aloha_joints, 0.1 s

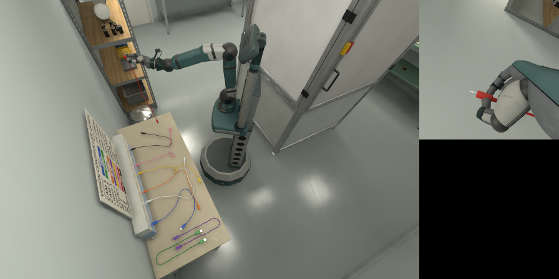R joints -12 -3 111 -27 107, 637 154 633, 62 72 31, 78 -61 -13, 2, tips 20 34 106, 19 57 108, 6 45 63. Torso joints 621. Base. Camera 32 1003 1283, 8 -53 -84, -99 -16 1
[-0.213, -0.047, 1.930, -0.479, 1.867, 0.02, 0.020, 0.034, 0.106, 0.019, 0.057, 0.108, 0.006, 0.045, 0.063, 0.621, 0.000, 0.000, 0.000]

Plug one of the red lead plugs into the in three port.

[-0.206, -0.030, 1.975, -0.539, 1.867, 0.00, 0.020, 0.038, 0.104, 0.020, 0.052, 0.106, 0.006, 0.045, 0.063, 0.621, 0.000, 0.000, 0.000]
